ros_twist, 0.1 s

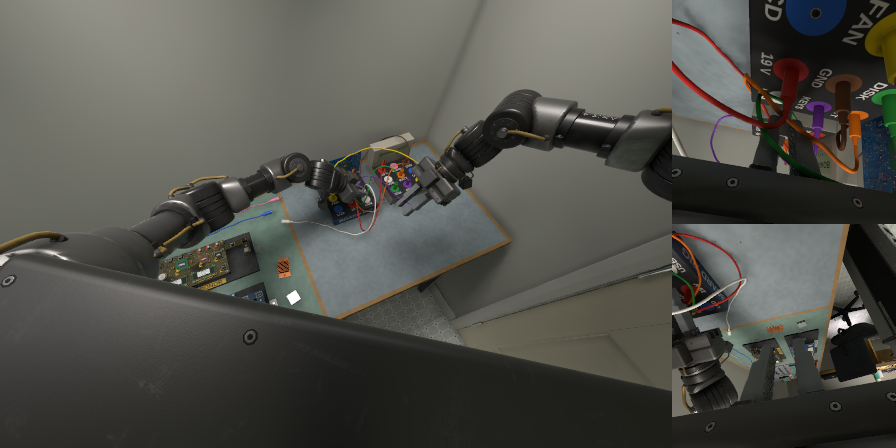R 494 -89 234, -36 53 -77, -82 -57 0, 21. L 635 32 86, 42 -56 -72, 80 60 0, 12. Base. Head 12 60. Camera 115 13 759, 49 10 -87, 20 -98 0

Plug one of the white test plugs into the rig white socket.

right_twist: {linear: {x: 0.000, y: 0.000, z: 0.000}, angular: {x: 0.00, y: 0.00, z: 0.00}}
right_gripper: {position: 0.021}
left_twist: {linear: {x: -0.006, y: -0.014, z: -0.025}, angular: {x: 0.00, y: 0.00, z: 0.00}}
left_gripper: {position: 0.000}
cmd_vel: {linear: {x: 0.000, y: 0.000}, angular: {z: 0.00}}
head: {pan: 0.00, tilt: 0.00}
